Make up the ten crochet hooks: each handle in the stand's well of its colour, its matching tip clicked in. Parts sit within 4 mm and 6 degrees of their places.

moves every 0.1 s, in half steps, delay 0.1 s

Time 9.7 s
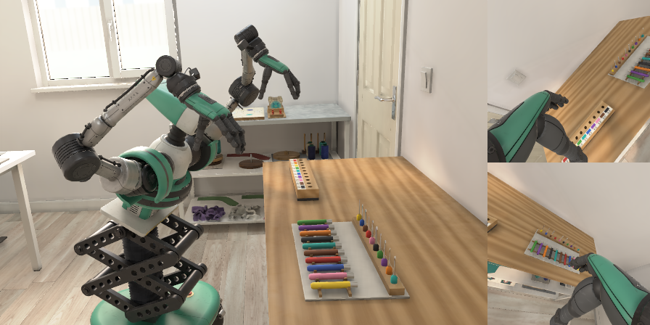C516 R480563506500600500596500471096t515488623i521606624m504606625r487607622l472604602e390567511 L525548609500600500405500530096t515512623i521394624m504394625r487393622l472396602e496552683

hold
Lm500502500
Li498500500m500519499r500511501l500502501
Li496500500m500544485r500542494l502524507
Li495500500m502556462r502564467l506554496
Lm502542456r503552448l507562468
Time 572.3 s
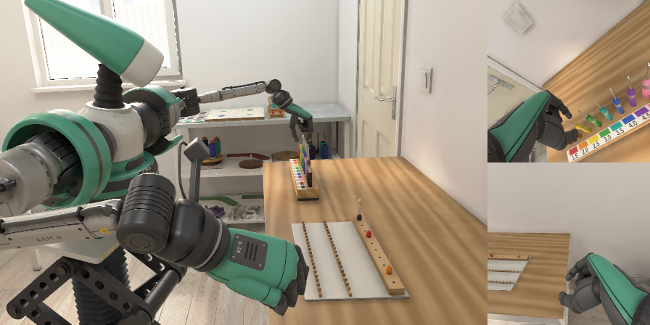C516 R507577376516580558597500474013t515527624i515567626m506544574r490541566l479539560e394554370 L548592646499600500400499501012t515472625i515434625m507456574r490460566l478461559e445551622

L500452500
L500472500
hold
hold
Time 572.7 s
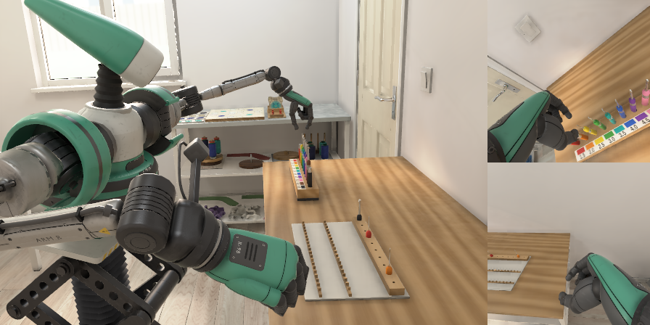C516 R507577376516580558597500474013t515527624i515567626m506544574r490541566l479539560e394554370 L548582646499600500400500501012t515472625i515434625m507456574r490460566l478461559e447550622

hold
Lt500501500i500498501
Lt500509501i500488502m499500511
Lt500523502i501477502m498490532
Lt500534500i504469500m497464547
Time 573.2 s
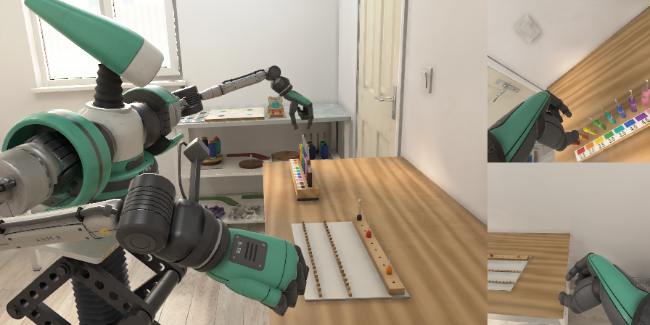C516 R507577376516580558597500474013t515527624i515567626m506544574r490541566l479539560e394554370 L548582646499600500400499501020t515477625i515427627m506457581r490460566l478461559e447550622

Lt500531497i508475498m500442538
Li507482496m502452518
Lm503469503
Lm501488500
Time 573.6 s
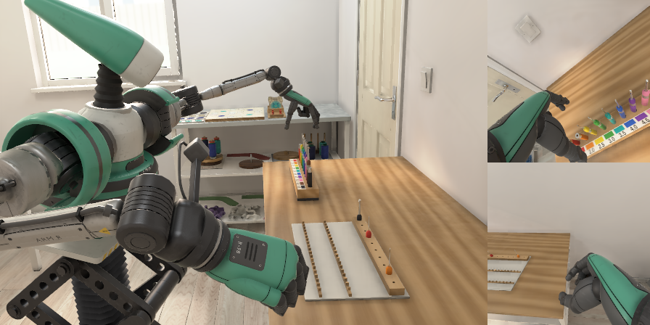C516 R507577376516580558597500474013t515527624i515567626m506544574r490541566l479539560e394554370 L548582646499600500400499501096t515510623i523397625m506402625r490460566l478461559e447550622

Li501497499m500494500
hold
hold
hold
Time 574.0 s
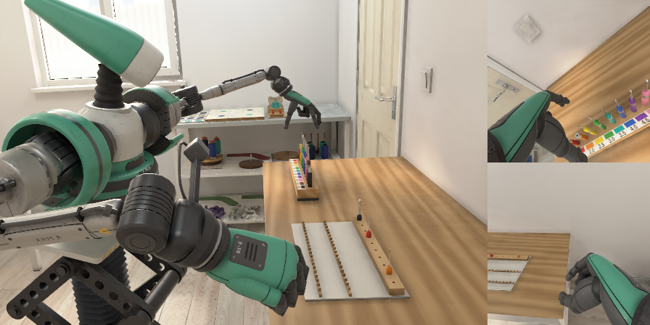C516 R507577376516580558597500474013t515527624i515567626m506544574r490541566l479539560e394554370 L548582646499600500400499501096t515512623i524396625m506394625r490460566l478461559e447550622

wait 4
L500488494t500494501i500501500m500502500
L503478482t500488501i500507500m500508500
L506478457t500484501i500511500m500512500
L508484432500502500500t500486500m500512500
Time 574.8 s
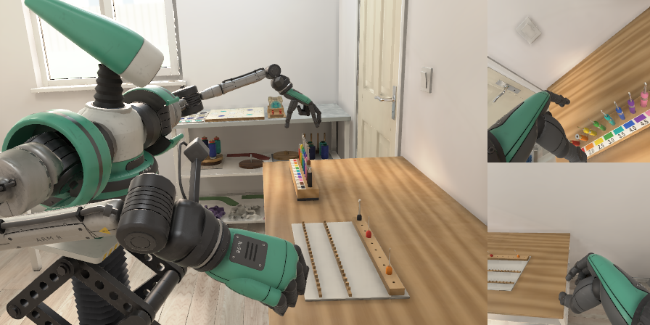C516 R507577376516580558597500474013t515527624i515567626m506544574r490541566l479539560e394554370 L548579644499600500400499501093t515506624i524399626m506396625r490460566l478461559e447550622

L510490409500504500500t500487500i500509499m500512500
L512494395500506500500t500486500i500512500m500512500
L511498390498508499500t500485500i500513500m500512500
L511500390498510499500t500487500i500513500m500512500
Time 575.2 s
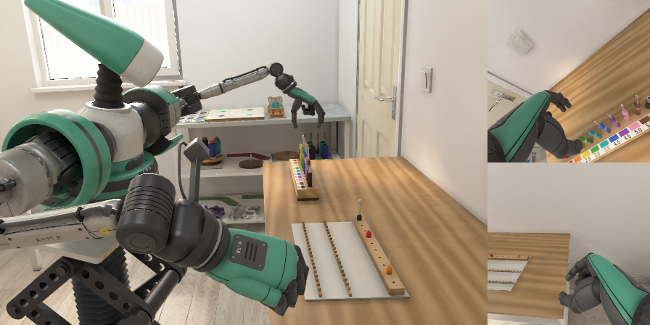C516 R507577376516580558597500474013t515527624i515567626m506544574r490541566l479539560e394554370 L550577626499600500400499504061t515489624i524413625m506412625r490460566l478461559e446550622

L514500389498510499500t500491500i500512500m500512500
L514498389501512498500t500492500i500512500m500512500
L514498389501514498500t500493500i500511500m500512500
L514500389498514499500t500499500i500501500m500501500
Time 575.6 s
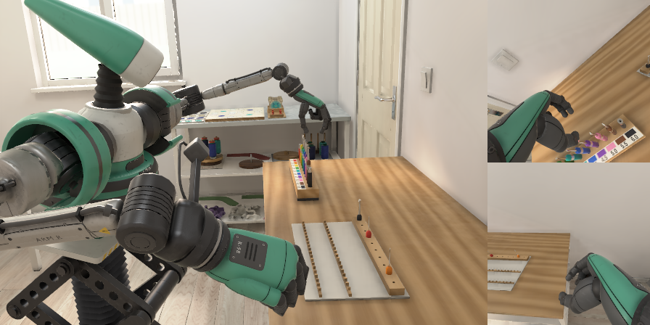C516 R507577376516580558597500474013t515527624i515567626m506544574r490541566l479539560e394554370 L553577603500600500401500511032t515475624i524429625m506427625r490460566l478461559e449550621

L511502390498514499500t501492498i500504499m500504499r500500498l501500499
L511502390498514499500t500498500i500503500m500504500r500500501l501500500
L513502391498516499500t500495499i500504499m500505499r499500500
L513506391500516500500t500502501i500500501m500501500r500500501l500500501e552498482
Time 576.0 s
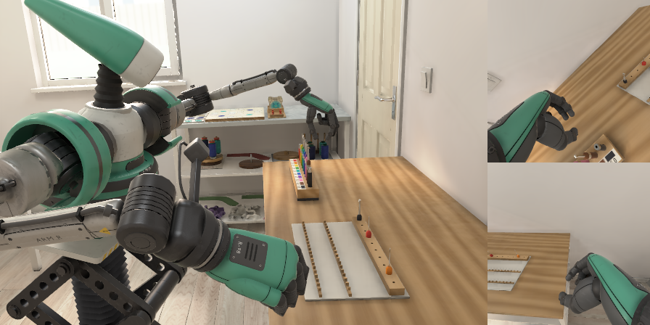C516 R507577376516580558597500474013t515527624i515567626m506544574r490541566l479539560e394554370 L556577579501600500402501522019t515469623i524435625m506434625r490460565l479461559e458550619

L514510389501516498500t500499500i500501500m500501500e550496477
L513510391499516497500t501491498i499504499m500504499r500500498l500500498
L511516390498518499500t500499500i500502500m500501500r499500500l500500499
L511518392499518497500t500503501i500499501r500500501l500500501
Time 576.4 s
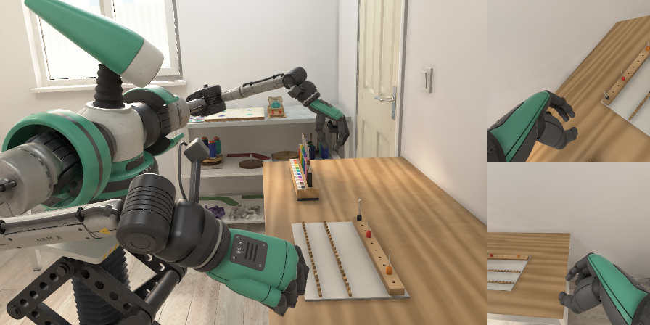C516 R507578376516580558597500474013t515527624i515567626m506544574r490541566l479539560e394554370 L559579556502600500406502533015t515467624i523437625m506437625r490460565l479461559e469550613

L512518393499516497500m500498501l500500501
L513518391499516497500i500499500
L513518391500516500500e557500448
L511518392500516500500e555498444
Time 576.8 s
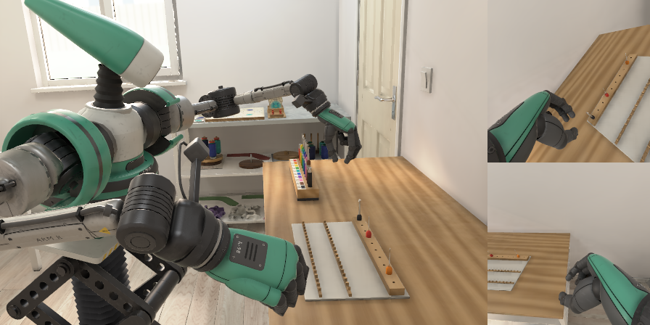C516 R507577376516580558597500474013t515527624i515567626m506544574r490541566l479539560e394554370 L562583536502600499410503543018t515469624i523436626m506437625r490460566l479461560e481551604

L512516393499516497500e552502439
L513518391499516497500e550506434
L511518390499516497500e548506429
L511518392499516497500e542506426
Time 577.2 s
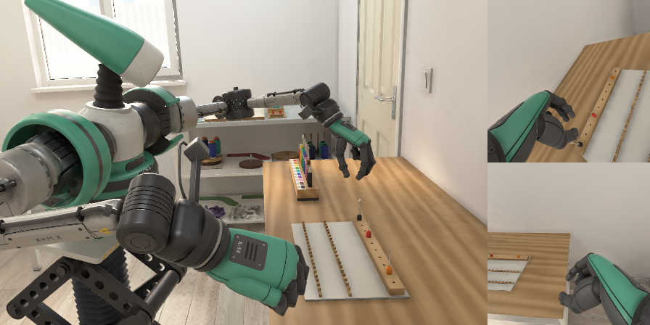C516 R507577376516580558597500474013t515527624i515567626m506544574r490541566l479539560e394554370 L565587510503600499416503555018t515470625i523437625m506436625r490460566l479461559e493551591

L512518393499514497500e537506422
L512518393499514497500e537506413
L511520392499512497500e531508411
L512520393499512497500e524508406
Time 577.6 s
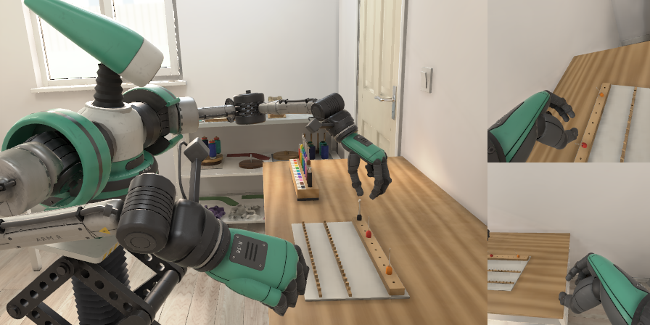C516 R507577376516580558597500474013t515527624i515567626m506544574r490541566l479539560e394554370 L567590489503600498422504563018t515470625i523437625m506436625r490460566l479461559e502552574

L514524396499510497500e516510405
L511530403499510497500e511512408
L509536424501508498500
L508538447500506500500
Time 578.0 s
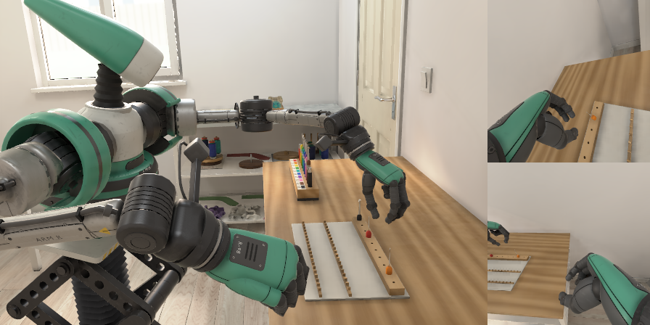C516 R507578376516580558597500474013t515527624i515567626m506544574r490541566l479539560e394554370 L570596464504600498429504570018t515470625i523437625m506436625r490460566l479461559e505554554

L505532472498502499500
L502524490
L500516500
L499510502
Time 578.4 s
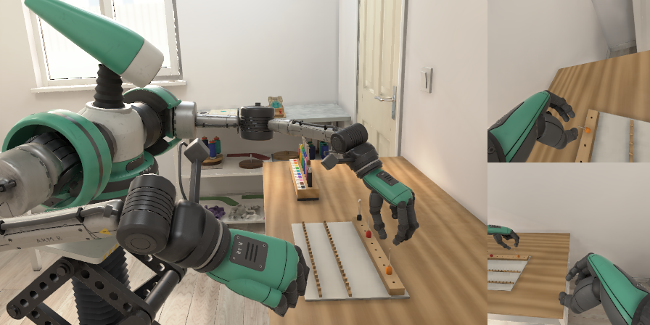C516 R507578376516580558597500474013t515527624i515567626m506544574r490541566l479539560e394554370 L571603457504600498431504572018t515470625i523437625m506436625r490460566l479461559e505558545

hold
hold
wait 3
L500500500
L500504500
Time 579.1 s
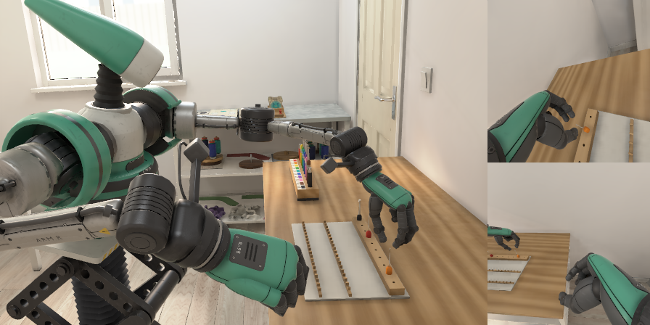C516 R507577376516580558597500474013t515527624i515567626m506544574r490541566l479539560e394554370 L571605457504600497430505572018t515470625i523437625m506436625r490460566l479461559e505558546

L498520499500502500500
L496538500
L496554500
L499558502
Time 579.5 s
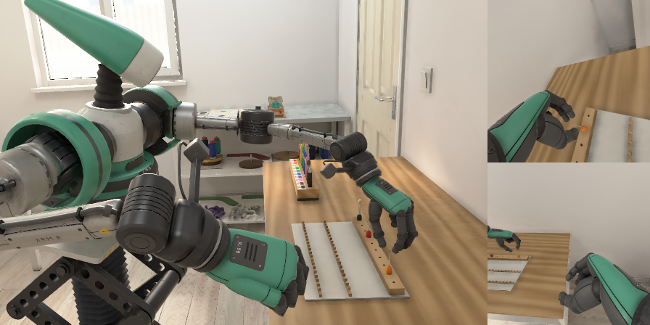C516 R507577376516580558597500474013t515527624i515567626m506544574r490541566l479539560e394554370 L571609457504600497431505572018t515470625i523437625m506436625r490460566l479461559e505560546

L500552500
L500538500
L500522500e499502497
L500510500
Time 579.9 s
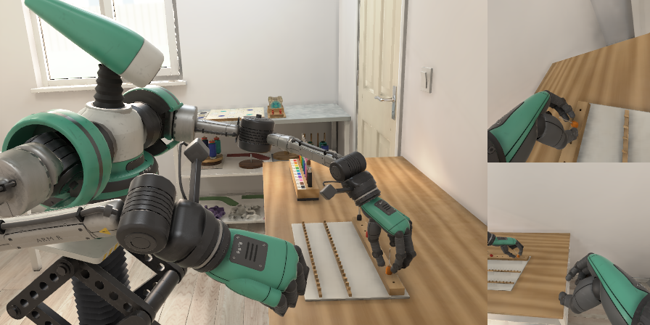C516 R507577376516580558597500474013t515527624i515567626m506544574r490541566l479539560e394554370 L571620457504600498431505572018t515470625i523437625m506436625r490460566l479461559e504566545

hold
L498500499
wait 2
Lt500496500i500502500m500502500
Lt500494500i500505500m500505500
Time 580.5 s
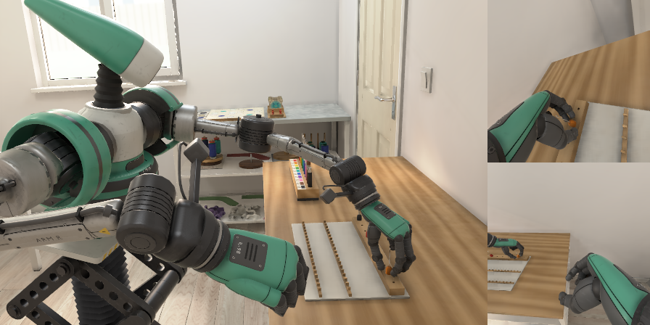C516 R507577376516580558597500474013t515527624i515567626m506544574r490541566l479539560e394554370 L571621457504600498431505572018t515470625i523437625m506436625r490460566l479461559e504565545

hold
Lt500494500i500505500m500505500
Lt500495500i500505500m500505500
Lt500499500i500505500m500505500
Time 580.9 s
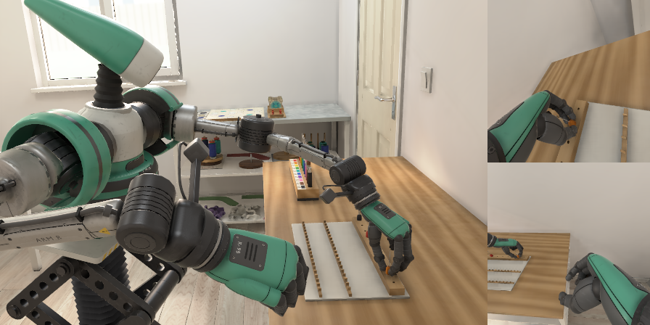C516 R507577376516580558597500474013t515527624i515567626m506544574r490541566l479539560e394554370 L571621457504600498431505572008t515465625i524441625m506441625r490460566l479461559e504565545

Lt500495498i500502499m500501499
Lt501488496i499504498m500503498r500500498l500500498
Lt502481493i498506497m500506496r500500497l501500497
Lt502481493i498508497m499508496
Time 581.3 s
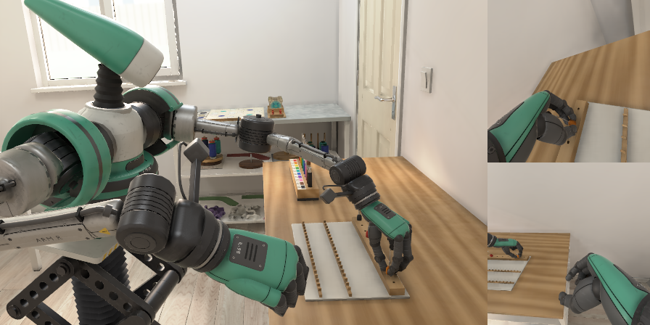C516 R507577376516580558597500474013t515527624i515567626m506544574r490541566l479539560e394554370 L571621457504600498431505572006t515464625i524443626m506443625r490460566l478461559e504565545

L500498500i498510496m499509496r500500497l501499497
L500492500r500500497
L500482500l500500498
L500464500m500507497r500500497l500500498
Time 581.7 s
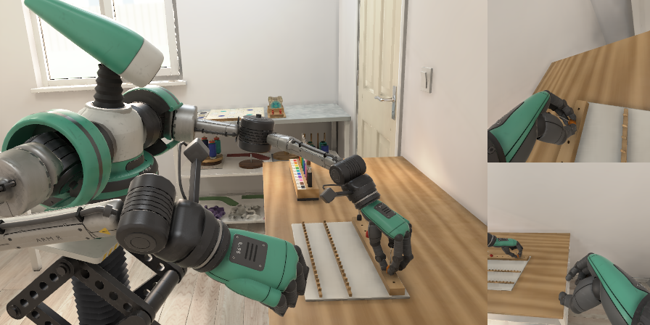C516 R507577376516580558597500474013t515527624i515567626m506544574r490541566l479539560e394554370 L571621457504600498431505572003t515462624i524443625m505444625r490460562l479460555e504565545

L499446502
L499424502r500500497l500499498
L500410504
L498410521500498500500
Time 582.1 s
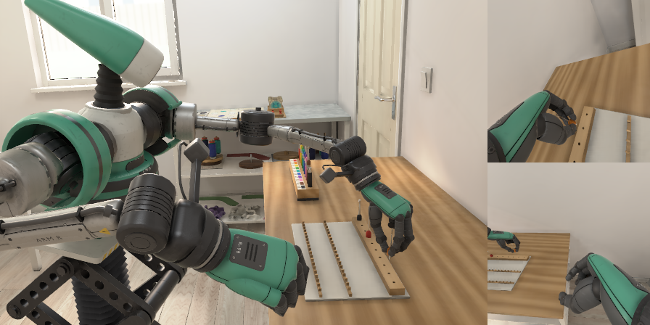C516 R507577376516580558597500474013t515527624i515567626m506544574r490541566l479539560e394554370 L571607457504600497431505572003t515462624i524443625m506444625r491460559l479460553e505561546

L496422543500494500500r499499498l500499498e505460543
L491434572500492500500
L489446592500490500500
L489458608500486500500r500498499
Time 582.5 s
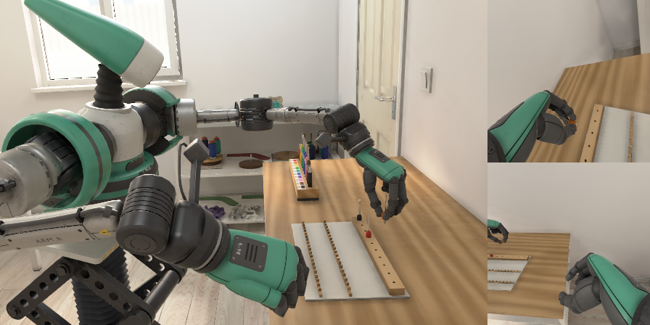C516 R507578376516580558597500474013t515527624i515567626m506544574r490541566l479539560e394554370 L569592468505600498428505569003t515462624i524443625m506444625r490459557l478459551e505553555

L488470611501484503500
L487478613501484503500e472490592
L487480613500484500500e463490593
L486484615500482500500e459494587
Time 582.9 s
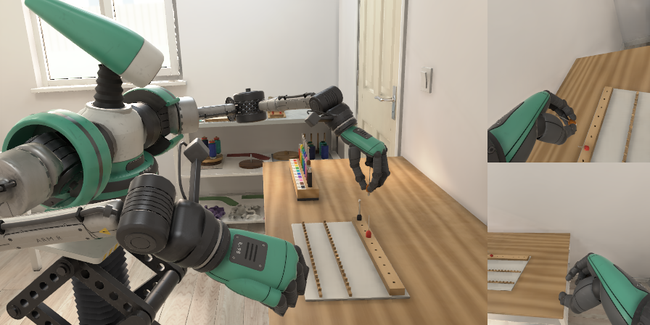C516 R507578376516580558597500474013t515527624i515567626m506544574r490541566l479539560e394554370 L567585491505600498421505560003t515462624i524443625m506444625r490458556l478459551e501551575

L486484615499482502500e455496581
L486486615501480503500e451498575
L489484614502480501500e446498571
L489484614500480500500e444498566
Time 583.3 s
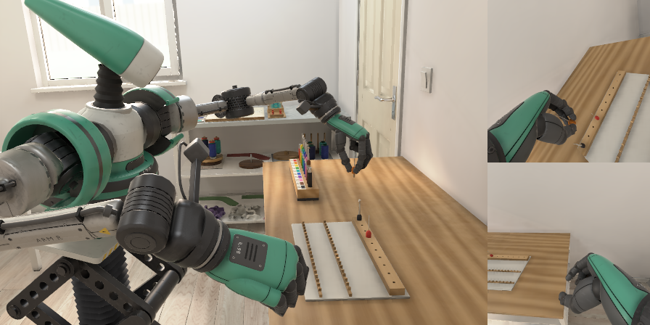C516 R507577376516580558597500474013t515527624i515567626m506544574r490541566l479539560e394554370 L564582512506600498414506550003t515462624i524443625m506444625r490457556l478459551e491550593

L486486615499480502500e441498561
L486484615499478502500
L487482613500478500500
L487484613502478501500
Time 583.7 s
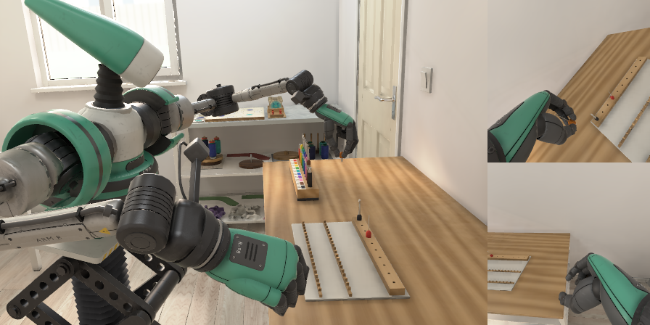C516 R507577376516580558597500474013t515527624i515567626m506544574r490541566l479539560e394554370 L561579540506600498406506534003t515462624i524443625m506444625r490457556l478459551e479549607

L487484613502478501500
L489486614500478500500
L487488613500478500500
L486490615500478500500
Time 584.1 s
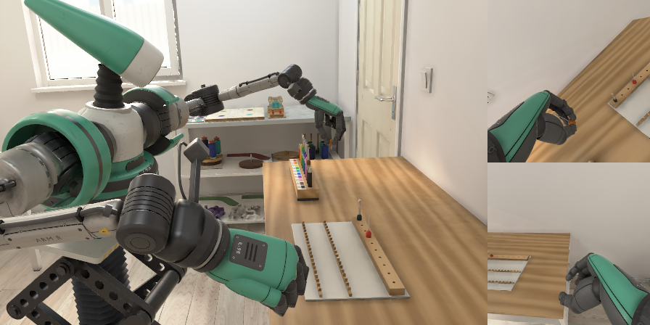C516 R507577376516580558597500474013t515527624i515567626m506544574r490541566l479539560e394554370 L559576561506600499402506521003t515462624i524443625m506444625r490457556l478459551e466550615

L486494615500478500500
L486498615500478500500
L487498613500480500500
L489498614500480500500
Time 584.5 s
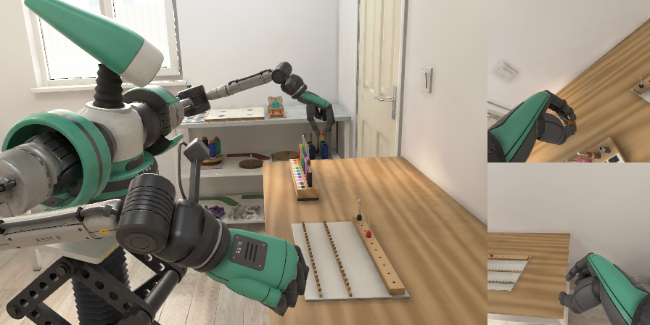C516 R507577376516580558597500474013t515527624i515567626m506544574r490541566l479539560e394554370 L555575588507600500400507503003t515462624i524443625m506444625r490457556l478459551e454550620

L487500613500480500500
L486500615500480500500e473506509
L486498615500480500500
L487498613500482500500
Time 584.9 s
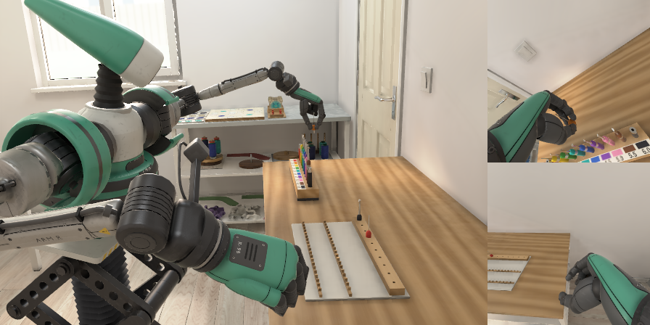C516 R507577376516580558597500474013t515527624i515567626m506544574r490541566l479539560e394554370 L553575609507600500401507490003t515462624i524443625m506444625r490457556l478459551e445550622

L487500613502484501500t501484494m500508496
L486500615502484501500
L487504613500484500500
L488514605500486500500
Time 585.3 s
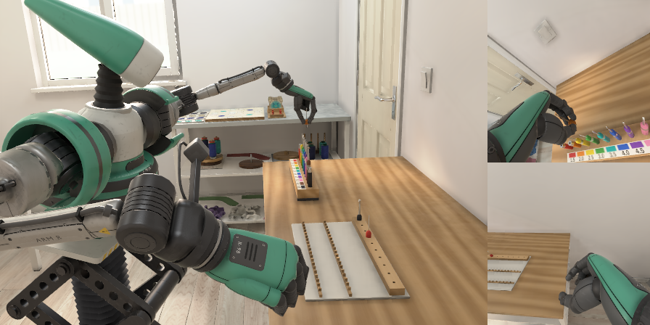C516 R507577376516580558597500474013t515527624i515567626m506544574r490541566l479539560e394554370 L550575634506600501403506478003t515462624i524443625m506444625r490457556l478459551e443550622

L490526591501488498500
L493544562503490499500
L495558535502492501500
L499564513
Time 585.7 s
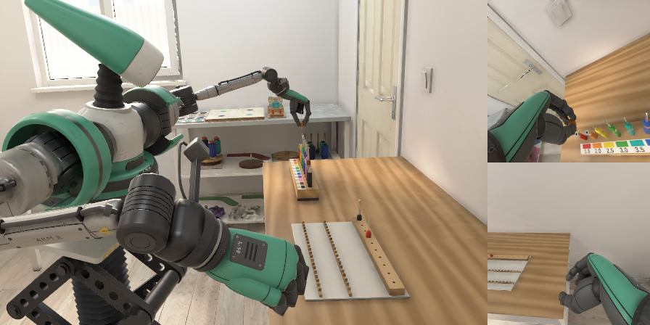C516 R507577376516580558597500474013t515527624i515567626m506544574r490541566l479539560e394554370 L548582654506600501405506469003t515462624i524443625m506444625r490457556l478459551e443550622

L501564503e493508501
L500552500e491512501
L498534499e496506500
L498518499
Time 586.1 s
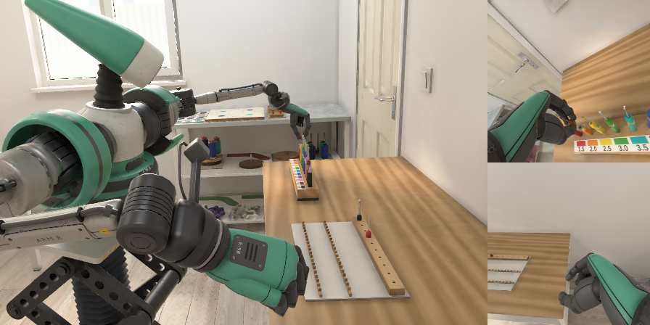C516 R507577376516580558597500474013t515527624i515567626m506544574r490541566l479539560e394554370 L548594655506600502406506468003t515462624i524443625m506444625r490457556l478459551e442552623

L500510500
hold
hold
L500500500
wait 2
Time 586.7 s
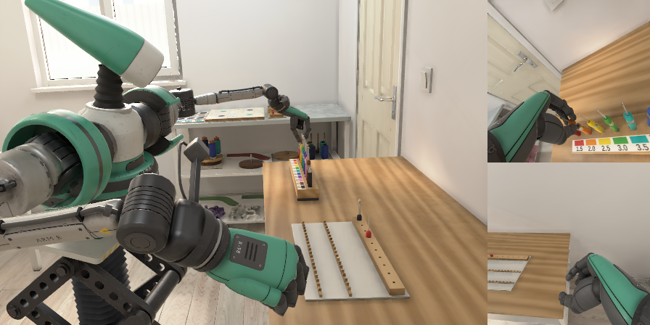C516 R507577376516580558597500474013t515527624i515567626m506544574r490541566l479539560e394554370 L548596655506600502406506468003t515462624i524443625m506444625r490457556l478459551e441552623

L497502497
L495504496502500501500
L496508499
L501508503
L501510503i497510496
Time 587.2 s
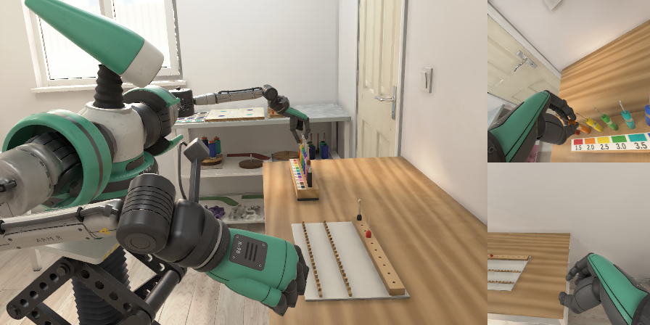C516 R507577376516580558597500474013t515527624i515567626m506544574r490541566l479539560e394554370 L547597654506600503406506468003t515462624i524443625m506444625r490457556l478459551e441552623

L500510500
L499512497
L498514499
hold
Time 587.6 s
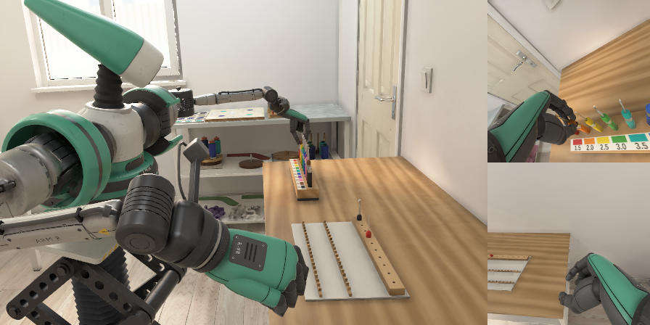C516 R507577376516580558597500474013t515527624i515567626m506544574r490541566l479539560e394554370 L548598654506600503406507468003t515462624i523443625m506444625r490457556l478459551e441552623

hold
hold
L502508501503500508500
L504508501506500513500
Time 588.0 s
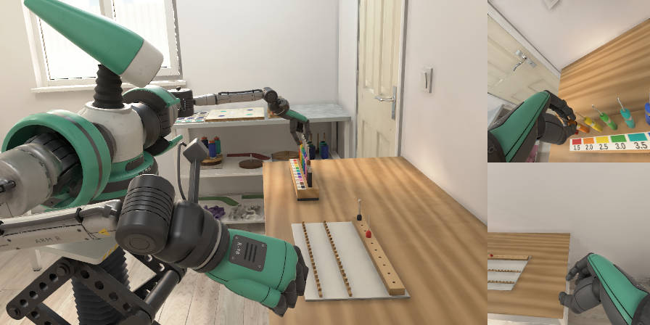C516 R507578376516580558597500474013t515527624i515567626m506544574r490541566l479539560e394554370 L547599654506600503406507468003t515462624i523443625m506444625r490457556l478459551e441552623

L505510504496500511500
L501510507483500504500
L497510507483500493500
L493510506490498483500
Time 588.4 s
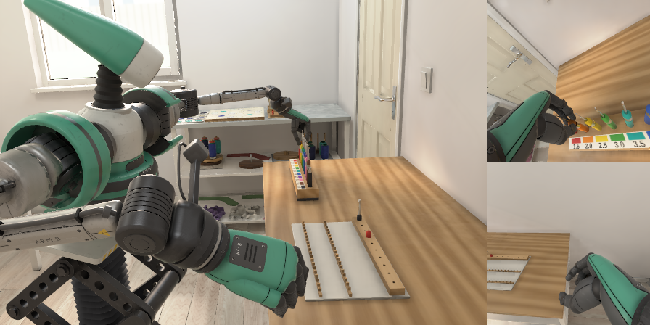C516 R507578376516580558597500474013t515527624i515567626m506544574r490541566l479539560e394554370 L548599655501600498405501468003t515462624i523443625m506444625r490457556l478459551e445552622

L491512501504498480500
L493512497517500485500
L499510493520500499500
L504510495515500510500
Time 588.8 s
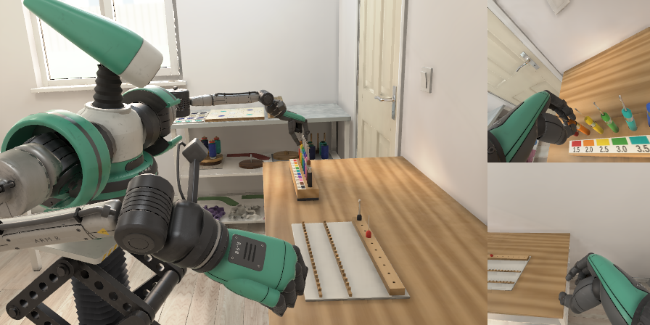C516 R507577376516580558597500474013t515527624i515567626m506544574r490541566l479539560e394554370 L547599655513599503406514468003t515462624i523443625m506444625r490457556l478459551e438552623

L504510500504500512500
L502510505492500510500
L500508504491500507500
hold
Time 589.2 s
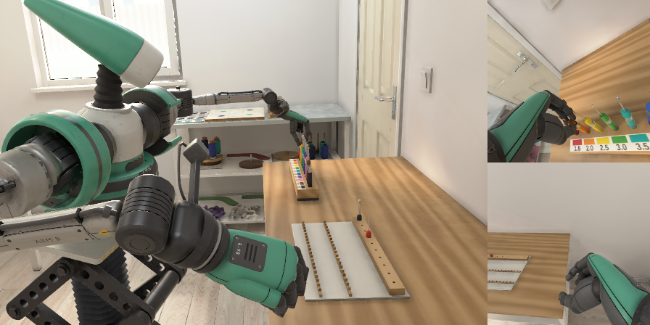C516 R507578376516580558597500474013t515527624i515567626m506544574r490541566l479539560e394554370 L548599654507600503406508467003t515462624i523443625m506444625r490457556l478459551e440551623

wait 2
Lt500492497i499505498m500504498
Lt499500500i500501500m500501500
Lt500501500i500499500m500499500
Lt500501500i500498500m500498500
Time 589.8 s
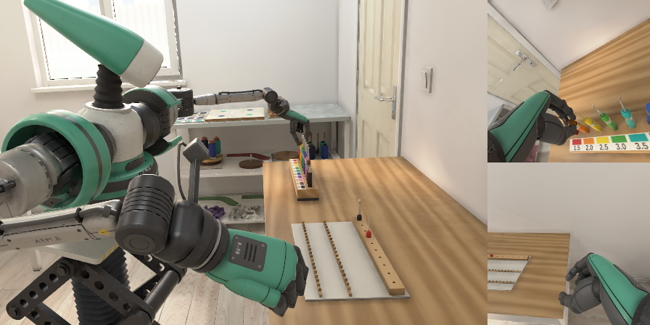C516 R507577376516580558597500474013t515527624i515567626m506544574r490541566l479539560e394554370 L548599654506600503406507468004t515463624i523443625m506444624r490457556l478459551e441551623

Lt500501500i500498500m500497500
L500502500t500502500i500497500m500497500
Lt500508500i500492500m500492501r500500503l500500502
Li500493500r500501504l500501503
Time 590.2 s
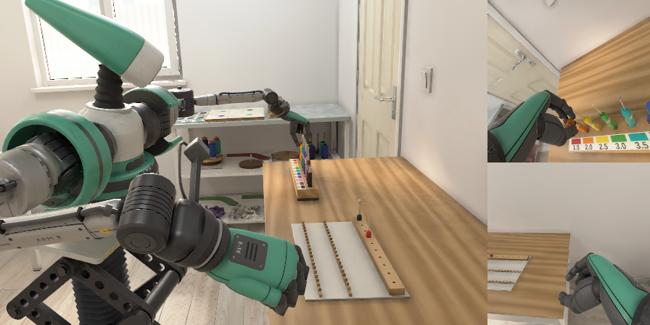C516 R507577376516580558597500474013t515527624i515567626m506544574r490541566l479539560e394554370 L548600655506600503406506468009t515465624i523440625m506441625r490457556l478459551e441551623

Lt500505500i500496500r500502507l501502506
Ll500501503
L500492500m501500500r500500504
L500478500r500500502l500500502
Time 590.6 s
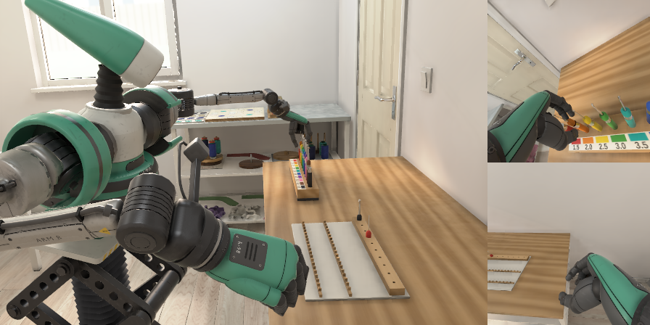C516 R507577376516580558597500474013t515527624i515567626m506544574r490541566l479539560e394554370 L548600654506600503406506468023t515472624i523434625m506434626r490459562l479460556e441551623

L502462501500506500500r500500502
L502450501499516502500
L503450499498524506500r500500502l500500502
L503456499497532507500
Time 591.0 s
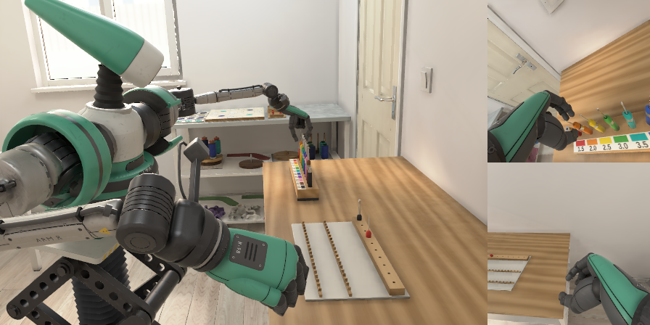C516 R507577376516580558597500474013t515527624i515567626m506544574r490541566l479539560e394554370 L548593655505600502404506473023t515472625i523434625m507434625r490459565l478460558e442551623

L504460500499536508500
L504462501500534506500
L502470501499526504500l501501501
hold
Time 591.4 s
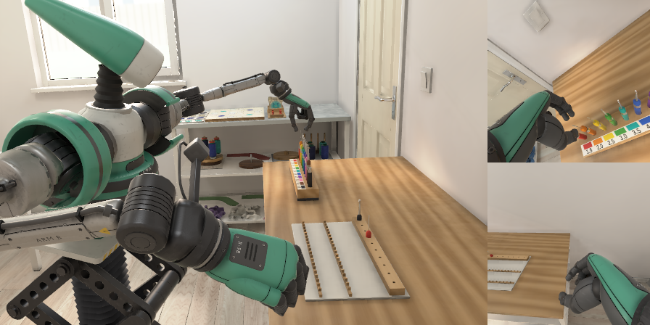C516 R507577376516580558597500474013t515527624i515567626m506544574r490541566l479539560e394554370 L548585654500600500400500496023t515472625i523434625m507434625r490459566l478460559e450551621

hold
hold
hold
Lt500504501i500494502m499503497
Lt500516502i498481503m498515486
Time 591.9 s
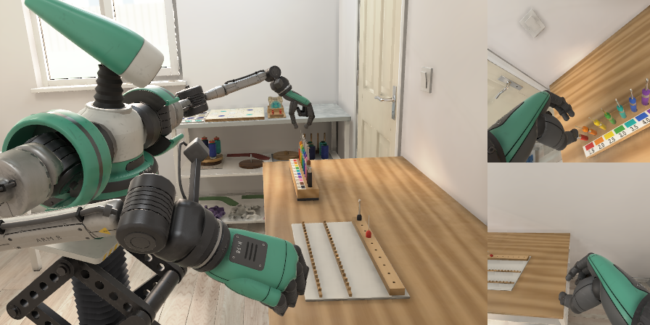C516 R507577376516580558597500474013t515527624i515567626m506544574r490541566l479539560e394554370 L548583654500600500400500502023t515472625i523434625m507434625r490459566l479461560e452550621

Lt500530501i495469501m499523466
Lt500534498i493468497m501518456
Lt501526496i494479495m501506466
Lt500514497m501500483
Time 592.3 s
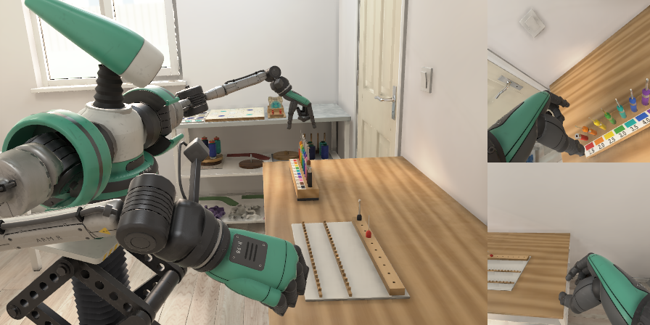C516 R507577376516580558597500474013t515527624i515567626m506544574r490541566l479539560e394554370 L548583654500600500400500502059t515503625i518401626m506458585r490459566l479461560e452550621

Li498495498m500499494
hold
Lt500496501i499503500
Lt500491502i500509501
